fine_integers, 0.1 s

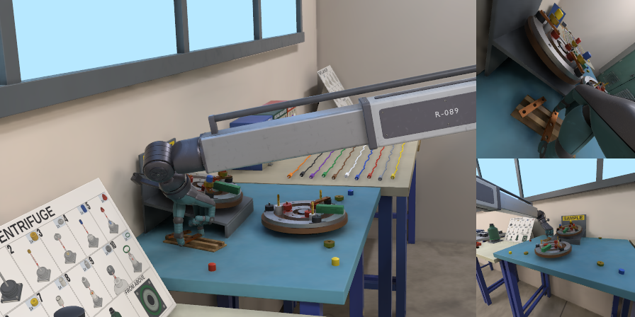R 798 28 873, 0 -1 -100, -35 -94 0, 35, tips 15 7 123, 15 79 123, 6 34 82, -8 30 75, -17 31 66. Base. Camera 273 1432 1369, 27 -94 -21, -96 -27 -4
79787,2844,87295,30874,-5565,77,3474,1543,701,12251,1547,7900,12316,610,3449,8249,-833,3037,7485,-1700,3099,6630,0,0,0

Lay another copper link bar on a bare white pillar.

79770,2922,87577,30873,-5563,70,1941,1553,1909,12131,1651,6335,12207,710,3349,7849,-838,2962,7159,-1600,2999,6230,-4,8,0
